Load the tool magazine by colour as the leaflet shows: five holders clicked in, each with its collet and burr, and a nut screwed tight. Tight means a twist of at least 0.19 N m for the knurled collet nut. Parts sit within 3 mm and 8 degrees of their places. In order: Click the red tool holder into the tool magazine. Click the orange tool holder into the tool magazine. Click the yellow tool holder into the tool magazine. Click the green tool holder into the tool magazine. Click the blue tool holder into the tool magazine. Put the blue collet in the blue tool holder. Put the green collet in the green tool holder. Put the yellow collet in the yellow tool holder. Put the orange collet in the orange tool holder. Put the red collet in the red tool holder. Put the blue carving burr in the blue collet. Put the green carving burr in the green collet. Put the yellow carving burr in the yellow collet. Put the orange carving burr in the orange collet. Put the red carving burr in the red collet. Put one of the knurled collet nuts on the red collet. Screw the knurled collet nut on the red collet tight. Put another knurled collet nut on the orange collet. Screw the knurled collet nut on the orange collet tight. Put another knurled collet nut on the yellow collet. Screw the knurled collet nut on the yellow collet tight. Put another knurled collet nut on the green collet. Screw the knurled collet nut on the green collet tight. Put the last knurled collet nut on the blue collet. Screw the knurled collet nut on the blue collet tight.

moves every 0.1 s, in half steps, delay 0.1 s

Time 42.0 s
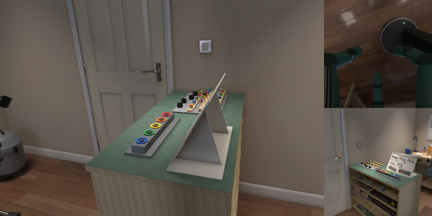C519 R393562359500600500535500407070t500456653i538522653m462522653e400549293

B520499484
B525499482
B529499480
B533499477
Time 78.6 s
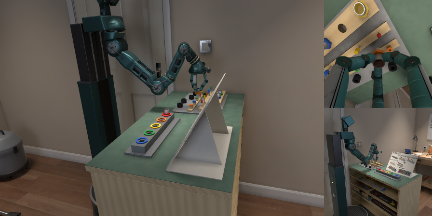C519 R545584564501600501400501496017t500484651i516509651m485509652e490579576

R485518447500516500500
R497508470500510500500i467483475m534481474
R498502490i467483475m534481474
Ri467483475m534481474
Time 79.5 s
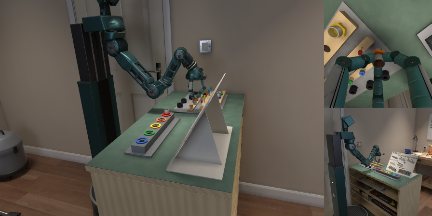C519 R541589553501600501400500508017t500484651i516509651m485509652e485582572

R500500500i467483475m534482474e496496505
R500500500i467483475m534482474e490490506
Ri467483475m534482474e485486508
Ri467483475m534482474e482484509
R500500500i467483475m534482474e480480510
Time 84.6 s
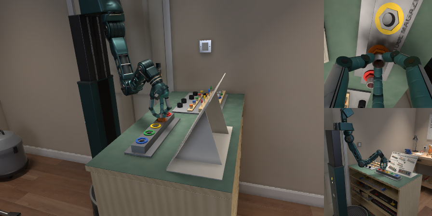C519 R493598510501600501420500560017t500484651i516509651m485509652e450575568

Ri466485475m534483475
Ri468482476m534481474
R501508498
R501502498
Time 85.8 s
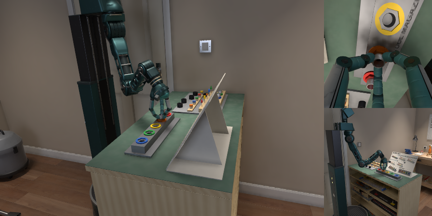C519 R493599510500600502420499560018t500484652i516509652m485509652e449575568

R500484500
R500472500t500498499i501501499m499500499
R503464504t500498500i501501499m499500499
R520468514502496501500t500493500i505503500m494503500
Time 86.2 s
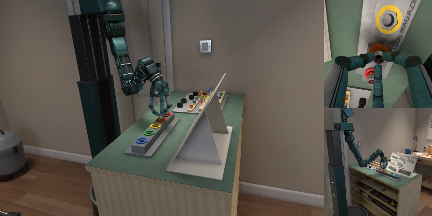C519 R493594510501600501420500560022t500482651i517510651m483510652e450574567

R540476523500492500500t500489501i509505501m491505500
R563484536499486502500i507504501
R578486546499484502500t500494501
R587492550500482500500
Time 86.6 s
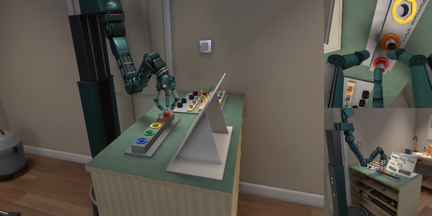C519 R503589516500600500416500554041t500472652i525515652m475514652e455572565

R587496550500482500500t500499500
R588498548500480500500
R590500549500480500500
R590500549499480497500
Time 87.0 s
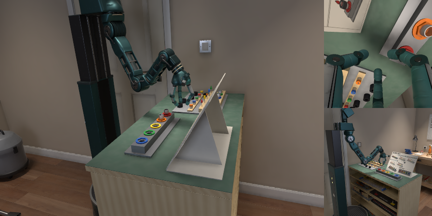C519 R522588526499600500409499542043t500470653i526515652m474515652e465570567

R589498551499480497500
R588498552501480498500
R587498550500482500500
R587498550500482500500
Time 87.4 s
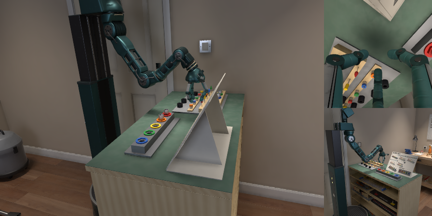C519 R541588537499600500404499528043t500470652i526515652m474515652e475565570

R587498550501482498500
R584498551501484498500
R579496548499486497500
R565496540499488497500
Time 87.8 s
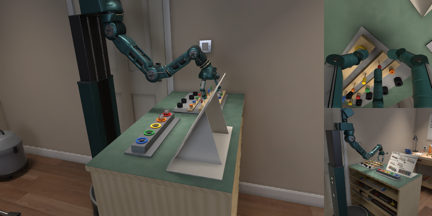C519 R559587547499600500401499516043t500470652i526515652m474515652e486558573

R550498530501490498500
R528500515501494498500
hold
hold
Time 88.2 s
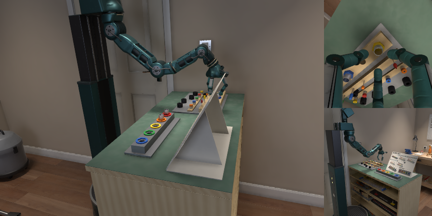C519 R568587552499600500401499511043t500470652i526515652m474515652e493553575

hold
hold
R500520500t500503500i498499500m502499500
R497540501t500505500i496498500m504498500
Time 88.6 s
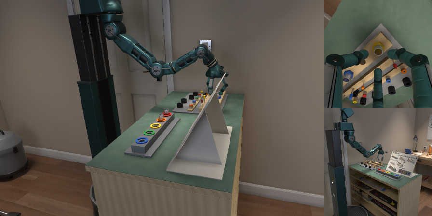C519 R568587552500600500401500511043t500470652i526515652m474515652e493553575

R496550500t500505500
R498546499t500505500i496498500m504498500
R500534500t500505500i496498500m504498500
R500520500t500505500i496498500m504498500
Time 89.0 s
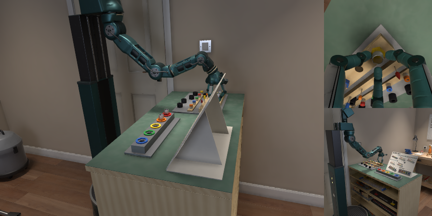C519 R568597552500600500401500511032t500477652i522512652m478512652e490555576

R500510500t500505500i496498500m504498500
Rt500505500i496498500m504498500
Rt500503500i496498500m504498500
Rt500499500i496498500m502499500
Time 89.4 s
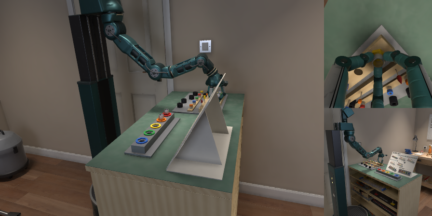C519 R568599552500600500401500511022t500482653i517510653m482510653e490556576

Rt500506497i494497497m506496497
Rt500517492i482489489m519489489
Rt500526485i472483479m529483479
Rt500521489i477486484m525486484
R499496502
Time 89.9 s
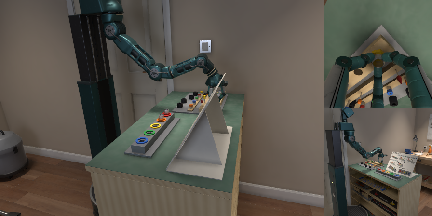C519 R568599552500600500401500511018t500484652i515509652m484509652e490556576

R499476502
R498456499
R494446495
R484450488
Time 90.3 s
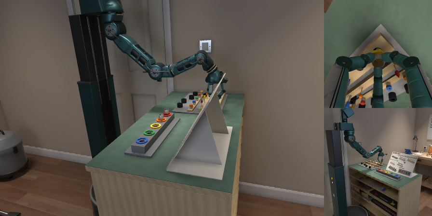C519 R567594552500600500401500510018t500484652i515509652m484509652e490556576

R458458471t500522488i474485482m527484482
R434470453t500525485i471483478m530482478
R417482441t500527483i468482475m532481474
R411490436m532481475
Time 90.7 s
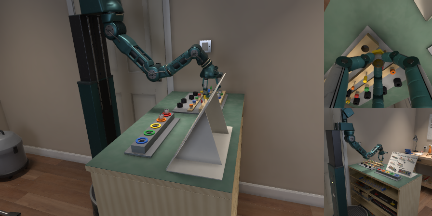C519 R557586545501600500401501511018t500484652i515509651m484509652e487557573

R410496433m532481475
R411498431m532481475
R412500430
R412500428
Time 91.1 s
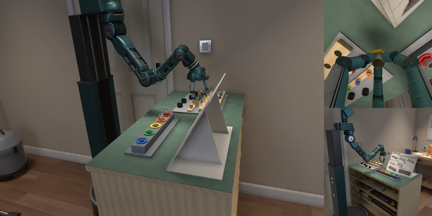C519 R538585531501600500401501511017t500484652i515509651m484509652e477563566

R414502429
R415500427
R414502429
R413502430
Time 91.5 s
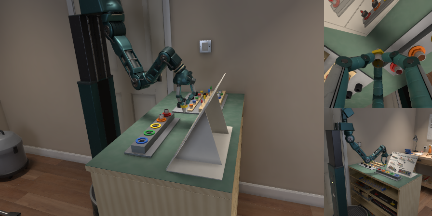C519 R520585516501600500401501511017t500484652i515509651m484509652e467565559

R412502432500498500500
R410502433
R410502438
R412504443
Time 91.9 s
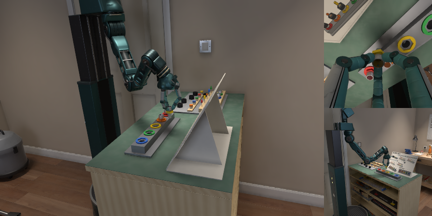C519 R501586501501600500400501509017t500484652i515509651m484509652e458565552

R426504456
R442502468
R468500483
R489500495499500502500
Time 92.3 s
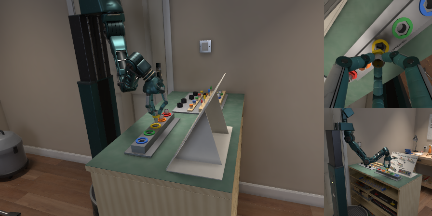C519 R486587493501600500400501510017t500484652i515509651m484509652e450564548

hold
hold
hold
hold
R502510501
